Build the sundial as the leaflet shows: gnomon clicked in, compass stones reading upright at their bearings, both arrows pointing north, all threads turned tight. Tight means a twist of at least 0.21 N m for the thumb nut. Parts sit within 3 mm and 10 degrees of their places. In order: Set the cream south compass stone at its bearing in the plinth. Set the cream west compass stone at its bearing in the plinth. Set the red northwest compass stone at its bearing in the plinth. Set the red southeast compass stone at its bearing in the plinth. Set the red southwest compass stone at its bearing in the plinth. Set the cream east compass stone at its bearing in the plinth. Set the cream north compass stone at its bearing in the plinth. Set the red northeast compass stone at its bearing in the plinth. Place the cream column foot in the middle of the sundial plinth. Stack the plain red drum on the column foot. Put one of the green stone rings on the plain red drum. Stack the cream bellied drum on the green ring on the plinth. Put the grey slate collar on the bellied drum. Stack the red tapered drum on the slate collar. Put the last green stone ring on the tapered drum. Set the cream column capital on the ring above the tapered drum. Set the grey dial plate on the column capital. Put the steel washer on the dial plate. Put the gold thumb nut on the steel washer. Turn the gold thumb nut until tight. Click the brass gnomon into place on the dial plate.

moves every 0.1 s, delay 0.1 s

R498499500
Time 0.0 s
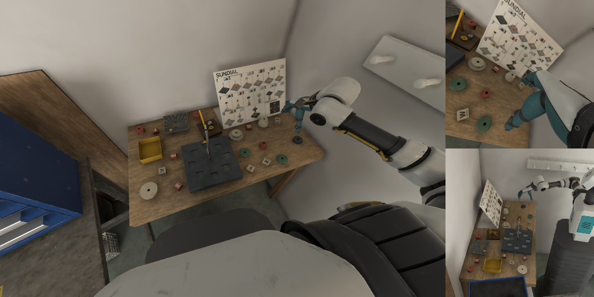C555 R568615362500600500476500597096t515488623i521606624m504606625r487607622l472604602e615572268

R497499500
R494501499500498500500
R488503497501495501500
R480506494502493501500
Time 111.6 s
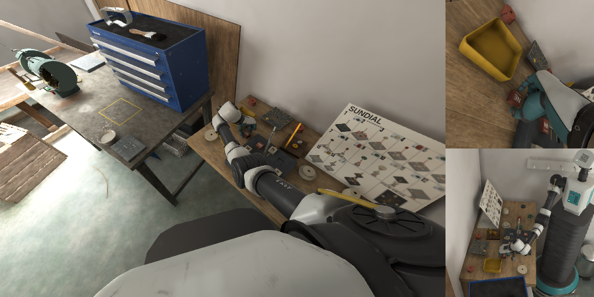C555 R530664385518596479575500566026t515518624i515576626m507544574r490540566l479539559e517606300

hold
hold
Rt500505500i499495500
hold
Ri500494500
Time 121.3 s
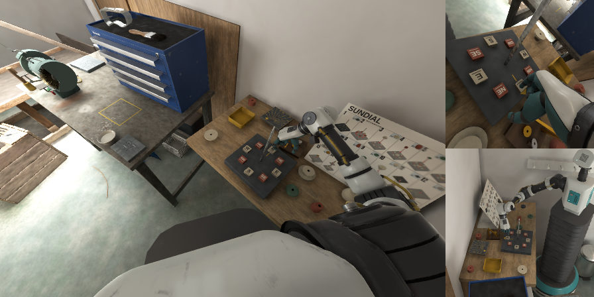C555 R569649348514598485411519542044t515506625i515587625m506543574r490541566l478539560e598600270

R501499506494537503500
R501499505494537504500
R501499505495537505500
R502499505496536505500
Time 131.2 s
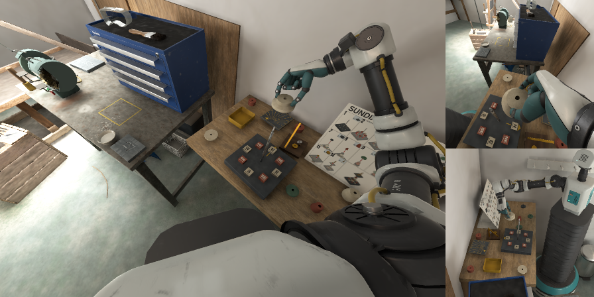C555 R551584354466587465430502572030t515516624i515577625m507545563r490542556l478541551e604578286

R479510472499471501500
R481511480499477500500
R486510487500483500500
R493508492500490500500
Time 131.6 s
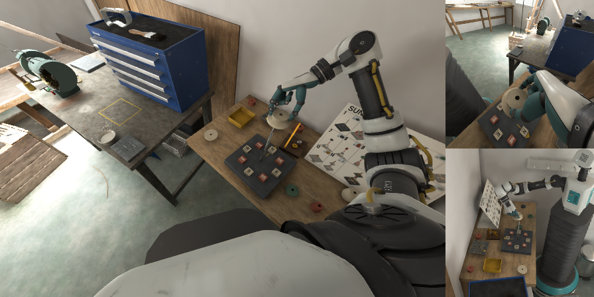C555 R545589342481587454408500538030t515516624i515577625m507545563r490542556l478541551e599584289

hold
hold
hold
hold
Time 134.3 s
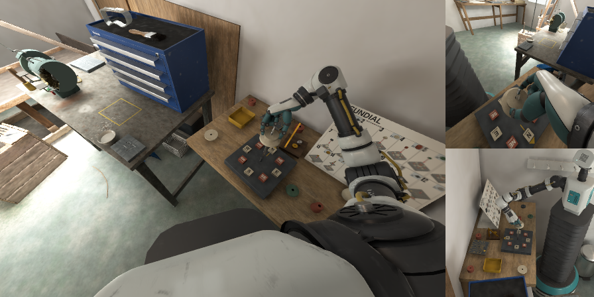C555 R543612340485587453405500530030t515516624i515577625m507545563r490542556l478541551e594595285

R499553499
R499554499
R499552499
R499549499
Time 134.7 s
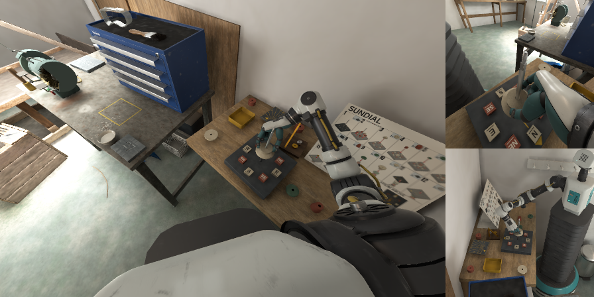C555 R543637340485587453405500530030t515516624i515577625m507545563r490542556l478541551e586607280

R499539499
R499530499
R499520500
R499512500
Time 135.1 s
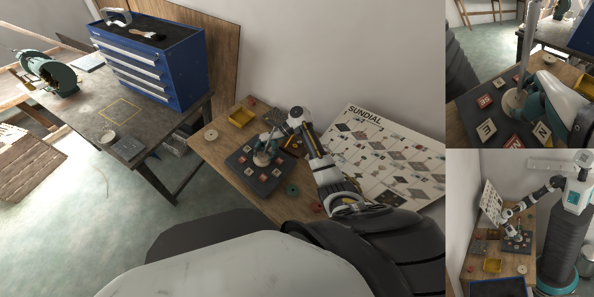C555 R543651339485587453405500530030t515516624i515577625m507545563r490542556l478541551e581612279

R499505500
hold
R500498499
hold
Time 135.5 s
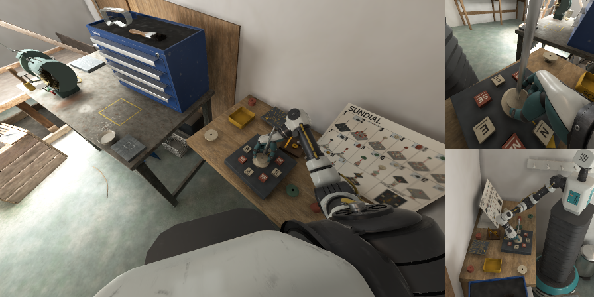C555 R543653340485587453405500530030t515516624i516577625m507545563r490542556l478541551e579613279

hold
R499499499t501512498i501488498
Rt500501500i500500501
Rt500498500i500502500
R500497500t500496500i500504500
R501492506t500491500i500509499m500499503r500499502l500499502
R504484513500501500500i500509500m500499506r500499504l500499504
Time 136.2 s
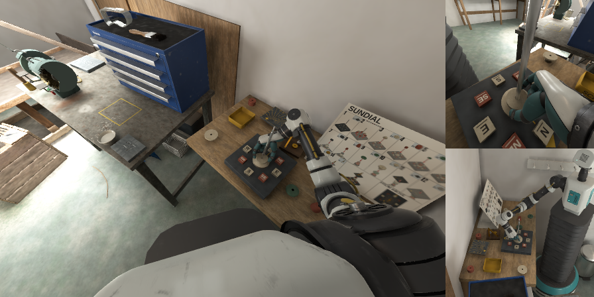C555 R543653340485587453405500530036t515512624i515581626m507545563r490542556l478541551e579613279

R508473523500506500500t500495500i500505500l500499503
R512464532500513500500t500499500m500500506r500499506l501499505
R516458538500523500500m500500506
R519457540500530500500r500499505l501499504
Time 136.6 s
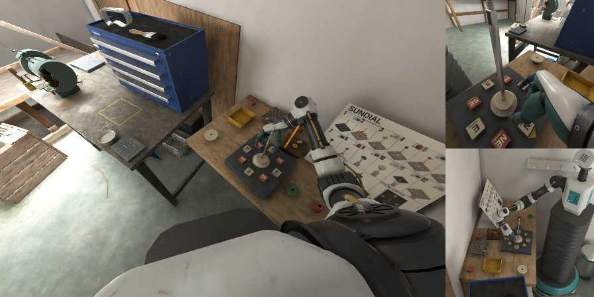C555 R548640352478587456411500545045t515506624i515587626m507543571r490541563l479539558e583606286

R521458538501534500500r500500502l500500502
R521463535501535500500
R523468532500536500500r500500501
R525473530500536500500
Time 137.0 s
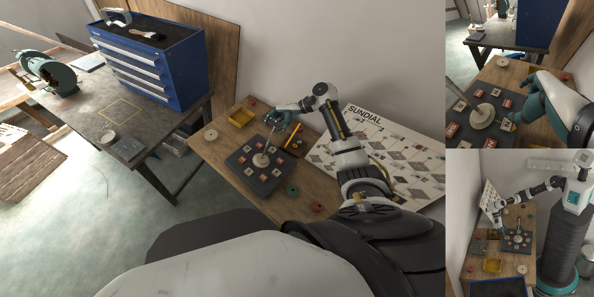C555 R555627366462587469437500578045t515506624i515587626m507543574r490540565l478539559e591599285

R530481527500536500500
R534489523501536500500m499500501
R537498519501536500500
R539504515500536500500
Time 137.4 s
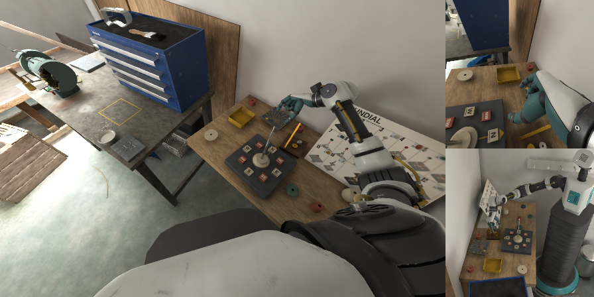C555 R569621379451587494488500599045t515506624i515587626m506543574r490540566l478539560e601591278

R540507514500536501500
R540508514500536500500
R541508514500536500500
R541510515500536500500
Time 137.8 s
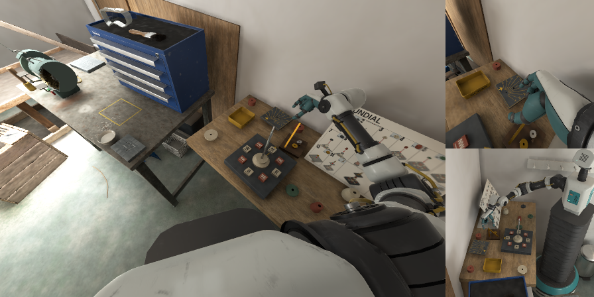C555 R586624386454587518537500593045t515506624i515587626m506543574r490540566l478539560e603592274

R542516516500536500500
R541524515500536500500
R534538512500535500500
R524549509500533499500
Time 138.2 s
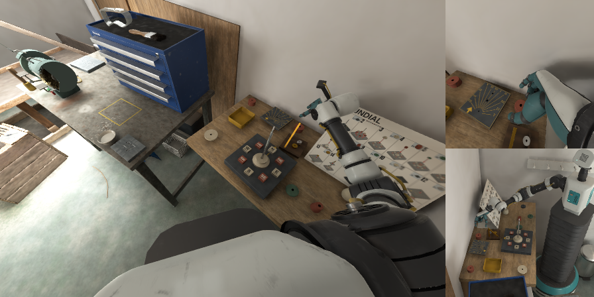C555 R603633393467586538576500565045t515506624i515587626m506543574r490540566l478539560e593602278

R512552505499526499500
R504546502499518499500
R500534500500510500500
R499523499
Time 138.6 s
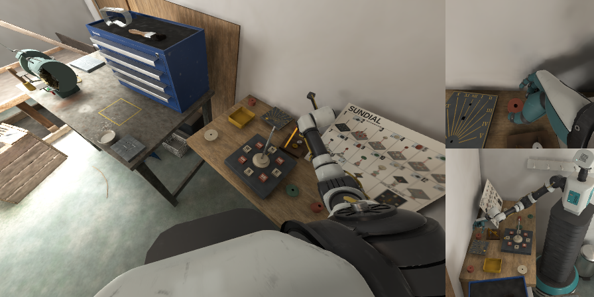C555 R607650395478587545590500543045t515506624i515587626m506543574r490540566l478539560e581610282

R499510498
hold
hold
hold
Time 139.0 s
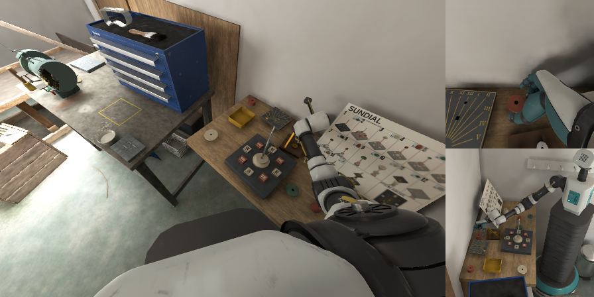C555 R607654395479586546591500542045t515506624i515587626m506543574r490540566l478539560e577611283

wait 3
R499507499t500502500i499498500
R498515499t500510500i500490500m501500498r500500498l501500498
R498519499t500504500i500496500m501500500r500500499l501500500
R498516499t501512499i501488499m500500498r500500498l500500498
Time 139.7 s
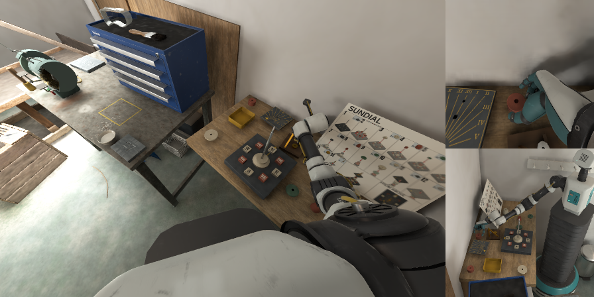C555 R607658395479586546591500542040t515509624i515584626m506543574r490540566l479539559e576612283

R499509499t500496500i500505500m500500501r500500501l500500501
Rt500495500
hold
hold
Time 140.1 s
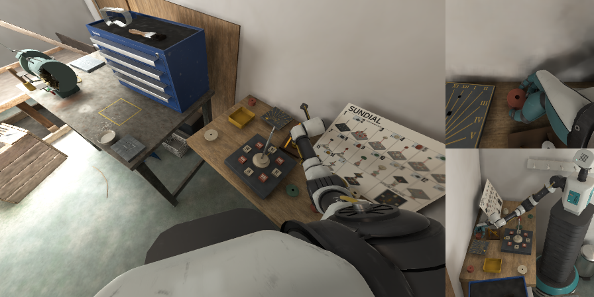C555 R607662395479586546591500542037t515511624i515583626m506543574r490540566l479539559e574613284

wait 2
Rt500506500i500496500
hold
Ri500496500
Rt500504500i500496500
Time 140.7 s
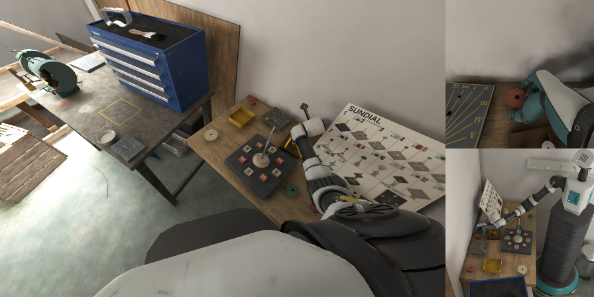C555 R607662395479586546591500542035t515512624i515583626m506543574r490540566l479539559e574613284

Ri500495500
Rt500503500i500495500
Rt500499500i500495500
Rt500502500
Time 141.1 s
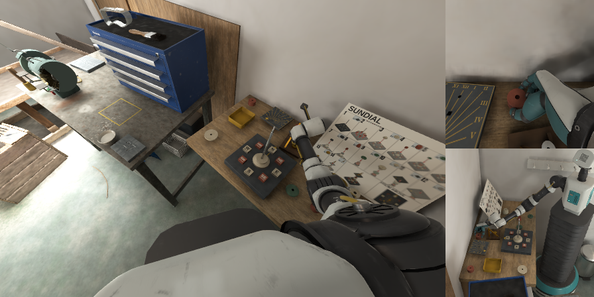C555 R607662395479586546591500542030t515515624i515577626m506543574r490540566l479539559e574613284

Rt501509499i501491499m500500498r500500498l500500499
Rt501517497i501485497m500500497r500500497l500500497
R499497499t501518497i501484497m500500497l501500497
R499489499t501519496i502482496m500500497r500500497
R499477499m500500497r500500497l501501498
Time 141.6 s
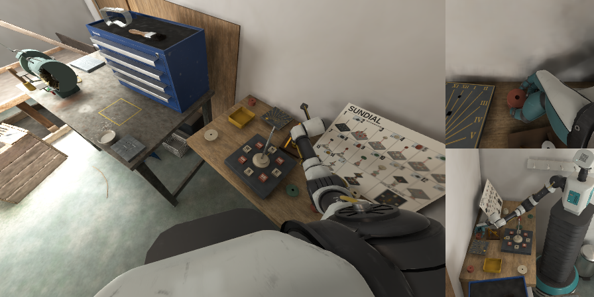C555 R607662395479586546591500542028t515517624i515575626m506544572r490540563l479539557e574613284

R498460498t502519497m500500497l500500498
R497447497t502518497m500500497r500500497l500500498
R494439496500499500500m500500497l500500498
R491436495500497500500m500500497r500501497l500501498
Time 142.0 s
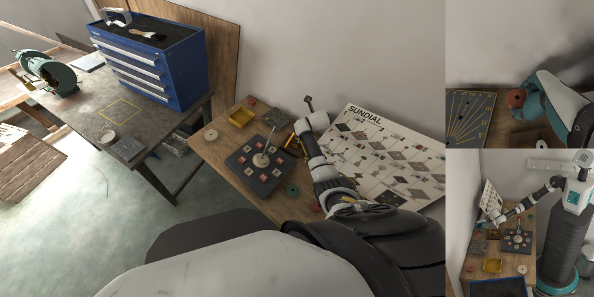C555 R606646395479586546591500542027t515517624i515575626m506544567r490540560l479540554e581610281

R486441492500492500500
R480450489500487500500t502519497m500500497l500501498
R473466485500484500500m500501498r500501498
R466481481499483500500
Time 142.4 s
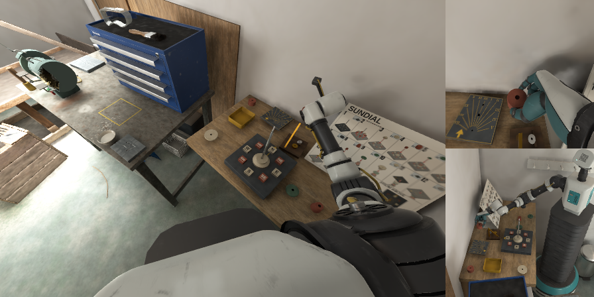C555 R600625391474586543585500552027t515517624i515575625m507544564r490541557l478541552e592603277

R457493476499480500500
R449499473500476500500m500501499r499502499l500501499
R444502470500474501500
R444503470500475501500
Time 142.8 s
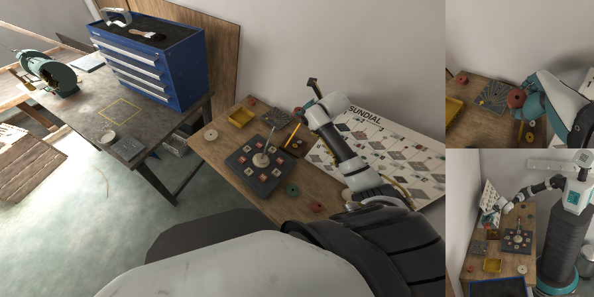C555 R585623383465587535570499571028t515517624i515575625m506545563r490542556l478541551e598600270

R451504474500480501500
R459505479500485501500
R471508486500490501500
R483508492500494500500
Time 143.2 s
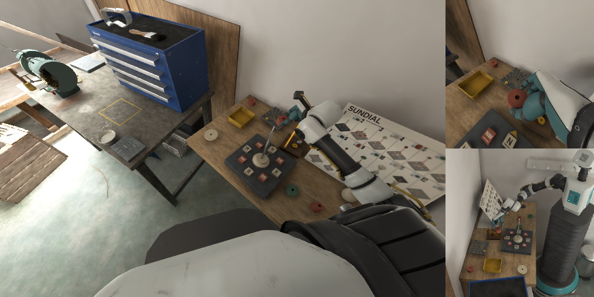C555 R563625371455586523546500589028t515517624i515575625m506545562r490543555l478542550e600602263

R492506497
hold
hold
hold
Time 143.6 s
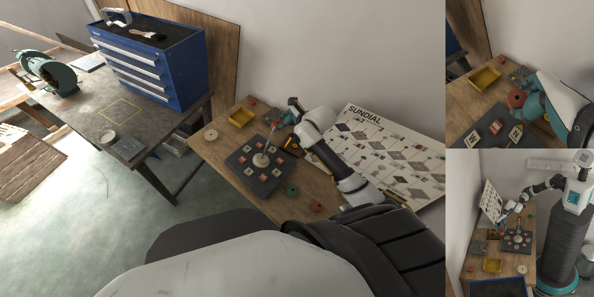C555 R561628370455587521543500590028t515517624i515575625m506545562r490543555l478542550e598604262

hold
hold
hold
R499498501
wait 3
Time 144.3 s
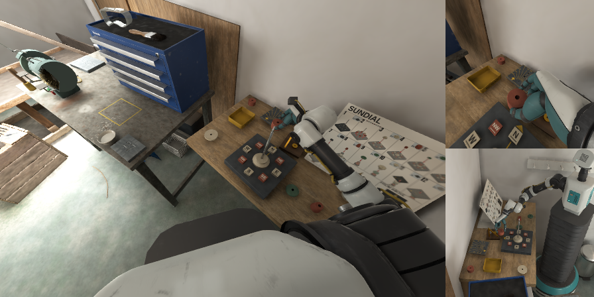C555 R561628370455587521543500590028t515517624i515575625m506545562r490543555l478542550e598604262

B501501497
B503504489
B507509478
B511515466
B515519454
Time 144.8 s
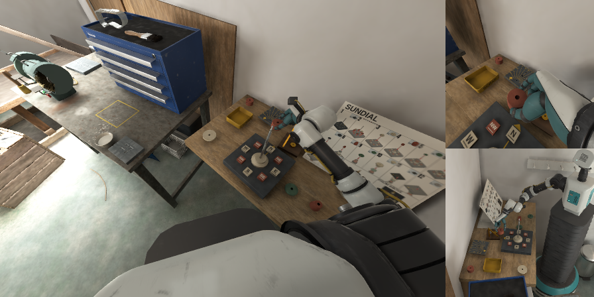C555 R560628370455586522543500590028t515517624i515575625m506545562r490543555l478542550e597604262

B518523444
R497499501 B521526436
B524529429
B526530423
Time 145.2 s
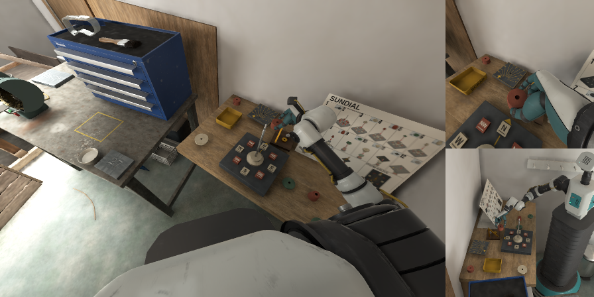C555 R560628370455586522543500590028t515517624i515575625m506545562r490543555l478542550e596605261

B527532420
B528532419
B528532419
B526531422
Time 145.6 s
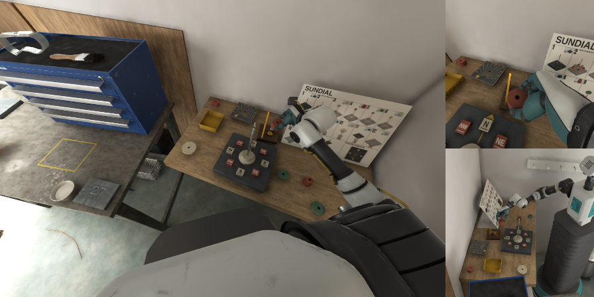C555 R561628371455586522543500590028t515517624i515575625m506545562r490543555l478542550e597604261

B525530425
Rt503519496 B523527432
B520524439
B517521448
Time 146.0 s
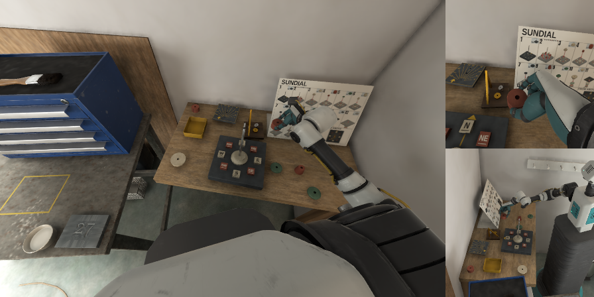C555 R561628371455586522543500590028t515517624i515575625m506545562r490543555l478542550e599604262

B513517459
B510512470
B506507481
hold
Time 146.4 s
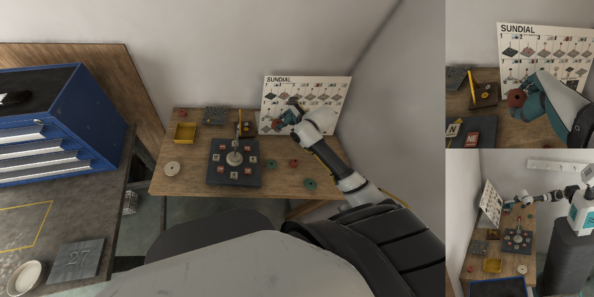C555 R561628370455587521543500590028t515517624i515576625m506545562r490543555l478542550e599604262

hold
hold
hold
hold
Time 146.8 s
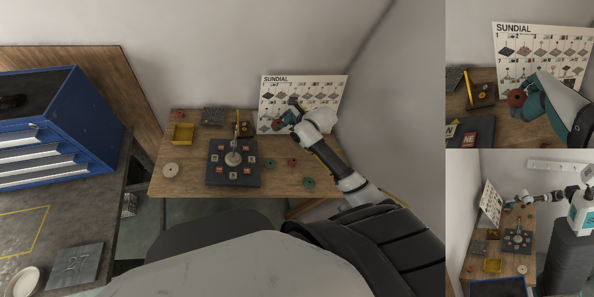C555 R561628370455586521543500590028t515517624i515576625m506545562r490543555l478542550e598604262

hold
hold
hold
hold
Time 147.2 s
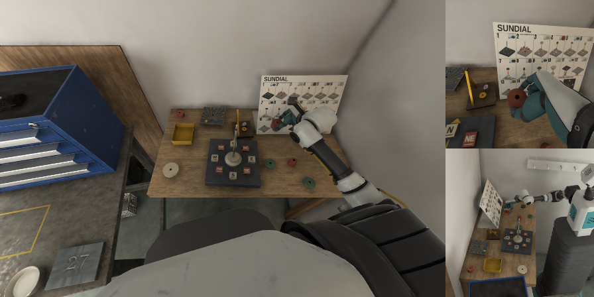C555 R561628370455587521543500590028t515517624i515576625m506545562r490543555l478542550e598604262

R498488499
R496475500500499500500
R490458501500492500500
R483448502500485500500
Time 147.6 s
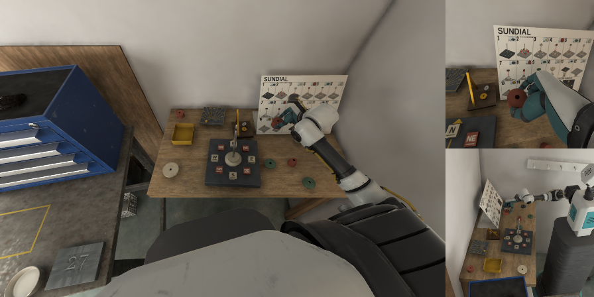C555 R560624370454586521543500591028t515517624i515576625m506545562r490543555l478542550e600602263

R469447503500477500500
R455453503500471500500
R441462501500466500500
R435470496500463500500
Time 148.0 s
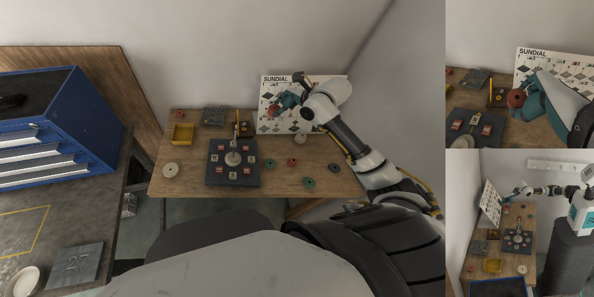C555 R546603371450586505509500600028t516517624i515576625m506545562r490543555l478542550e595599280

R436474485500462500500
R442475472500463500500t501518497
R453476459500466500500
R461479452500470500500
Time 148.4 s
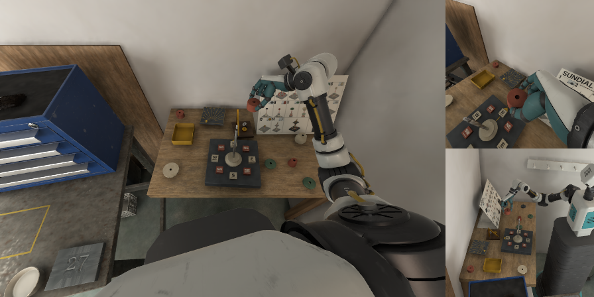C555 R525594364453587482465500594028t516517624i515576625m506545562r490543555l478542550e579604291

R469485452500477500500
R476494459500484500500
R484503472499491500500
R491509484
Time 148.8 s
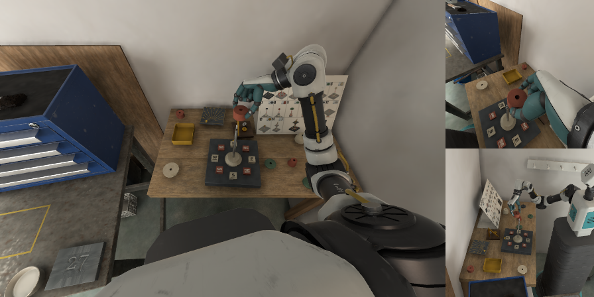C555 R511589345463587467434500575028t515517624i515575625m506545562r490543555l478542550e572606294

R495507493
hold
R499499499
hold
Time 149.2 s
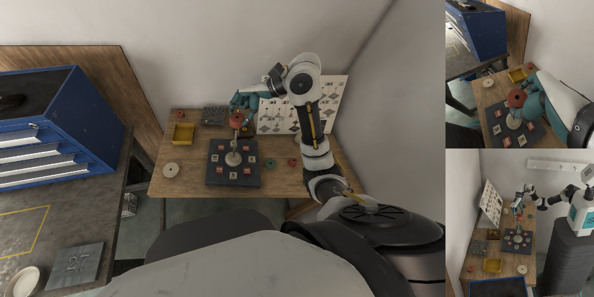C555 R510591342463586466433501574028t515517624i515575625m506545562r490543555l478542550e571608292

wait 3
R499505499500499499500
R499511500499499499500
R499516500
R499517500
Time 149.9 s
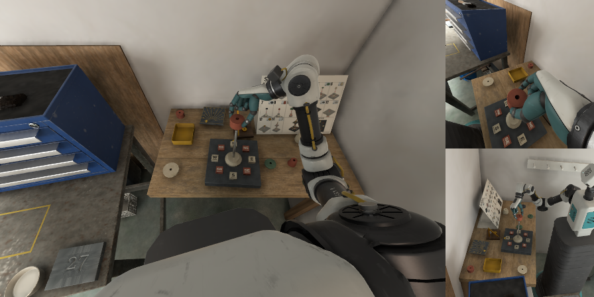C555 R510595342464586465432502574028t515517624i515575625m506545562r490543555l478542550e571610291

R499521499
R499526499
R499537499
R499546499
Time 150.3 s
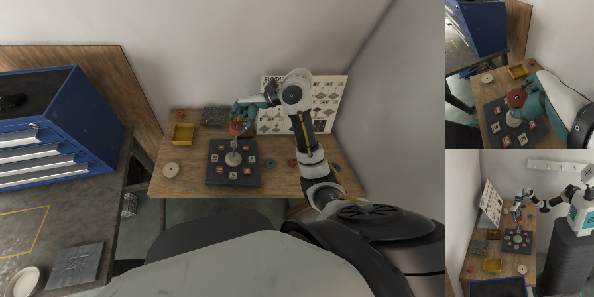C555 R510603342464586465432502574028t515517624i515575625m506545562r490543555l478542550e570613287

R499553500
R499555500500500499500
R499555500
R499552499
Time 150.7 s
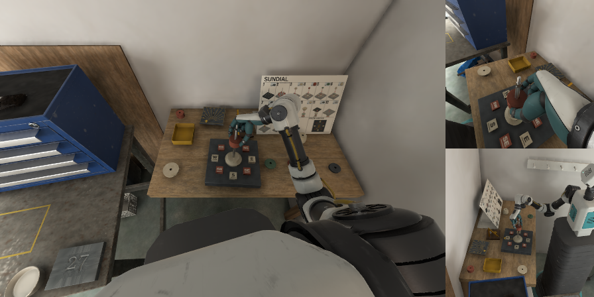C555 R510626342464586464432502574028t515517624i515575625m506545562r490543555l478542550e565622274

R499544499
R499533500
R499523500
R499515499
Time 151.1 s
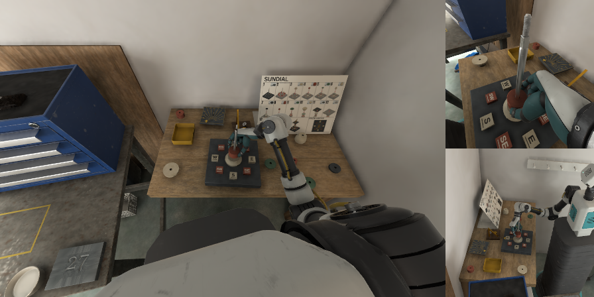C555 R510642342464586464432503574028t515517624i515575625m506545562r490543555l478542550e562625269

hold
R499501500
hold
hold
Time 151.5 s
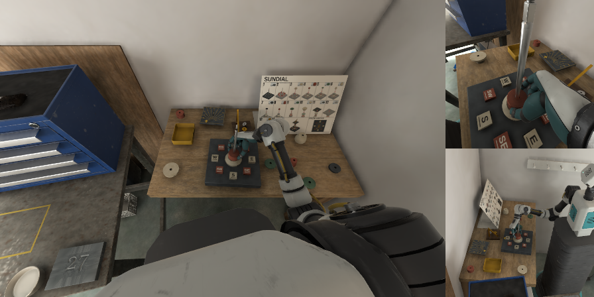C555 R510647342464586465432502574028t515517624i515575625m506545562r490543555l478542550e560626267

hold
Rt501510499i501491499
R499500499t500499500i500499500
Rt500498500i500502500
R500498500t500496500i500504500
R506492504t500491500i500510500m500499503r500499502l500499501
R514485508t500489500i500512500m500498507r501496504l501498505
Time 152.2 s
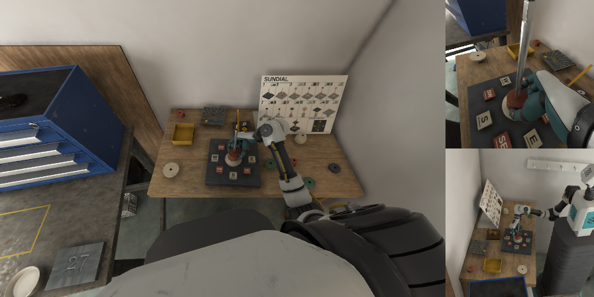C555 R511646343465586464432503574036t515511625i516580626m506545563r490543556l478542551e562625268

R529480508500497500500t500493500m500498507r500499505l500498504
R544480504500493500500m500499507r500499503l501499506
R556488495501489500500m500500505r500501505l501499504
R562498485501486501500i499500500l501499504
